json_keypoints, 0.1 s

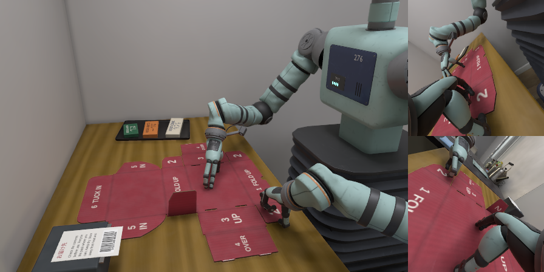R 447 -29 13, 3 2 -100, 47 88 3, 81, tips 12 -9 103, 18 86 105, 3 86 105. L 338 159 1, 5 -13 -99, -34 93 -14, 26, tips 13 -12 91, 13 -66 91, 5 -36 62. Base. Camera 620 700 481, -18 -90 -40, -98 19 0
{"right": {"points": [444.2, -31.7, 133.2, 423.9, -73.5, 11.7, 470.8, 15.4, 14.9], "thumb": [12.3, -8.8, 102.8], "index": [17.8, 86.0, 105.3], "middle": [3.2, 86.5, 105.4]}, "left": {"points": [332.3, 173.8, 120.4, 330.5, 180.2, -1.7, 346.3, 137.0, 4.6], "thumb": [12.6, -12.0, 90.7], "index": [13.2, -65.7, 91.3], "middle": [4.9, -36.4, 62.4]}, "base": [0.0, 0.0, 0.000]}

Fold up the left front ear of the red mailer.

{"right": {"points": [445.6, -31.3, 122.7, 426.8, -67.9, 1.7, 467.4, 9.7, 3.7], "thumb": [11.9, -2.3, 103.4], "index": [17.8, 86.3, 104.9], "middle": [4.4, 86.5, 106.6]}, "left": {"points": [333.8, 169.6, 132.0, 332.1, 175.0, 10.0, 347.4, 133.0, 16.3], "thumb": [13.3, -13.4, 90.1], "index": [13.2, -65.7, 91.2], "middle": [4.9, -36.4, 62.3]}, "base": [-0.1, 0.1, 0.000]}
